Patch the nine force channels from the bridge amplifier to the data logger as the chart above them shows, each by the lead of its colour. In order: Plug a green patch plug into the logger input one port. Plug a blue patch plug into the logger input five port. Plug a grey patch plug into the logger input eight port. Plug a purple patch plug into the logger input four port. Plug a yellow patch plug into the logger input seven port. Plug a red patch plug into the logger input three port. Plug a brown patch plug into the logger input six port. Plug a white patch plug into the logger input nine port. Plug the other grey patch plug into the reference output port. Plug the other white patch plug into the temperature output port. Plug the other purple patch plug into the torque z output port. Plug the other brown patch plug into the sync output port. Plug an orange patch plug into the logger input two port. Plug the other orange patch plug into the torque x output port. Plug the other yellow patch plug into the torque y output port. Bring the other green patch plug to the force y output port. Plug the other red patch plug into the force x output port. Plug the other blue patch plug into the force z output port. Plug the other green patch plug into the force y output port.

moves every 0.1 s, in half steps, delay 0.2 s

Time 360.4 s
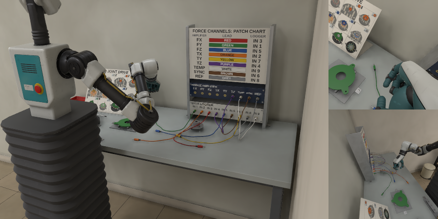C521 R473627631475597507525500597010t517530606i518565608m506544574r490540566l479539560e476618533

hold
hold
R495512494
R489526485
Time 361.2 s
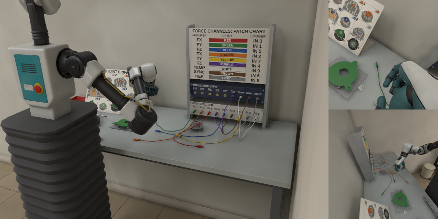C521 R471633627475597507525500597010t517530606i518565608m506544574r490540566l479539560e475618527

R474592452
R474592454
R474594456
R476594460
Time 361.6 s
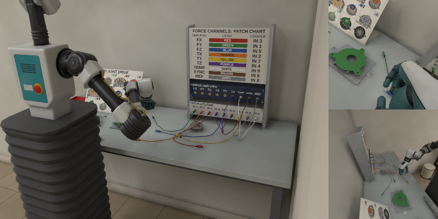C521 R466650618475597507525500597010t517530606i518565608m506544574r490540566l479539560e469616513

R481588466
R486578473
R491562485
R493548493
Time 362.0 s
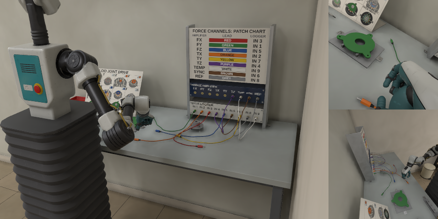C521 R462668610475597507525500597010t517530606i518565608m506544574r490540566l479539560e453623505

R496526500
hold
hold
hold
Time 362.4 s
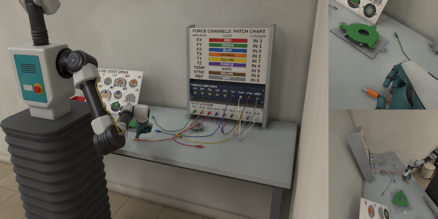C521 R461677608475597507525500597010t517530606i518565608m506544574r490540566l479539560e444627505

R500510502500502502500
R500522504498504502500
R500532504
R498530504500504500500
R498524502500502500500
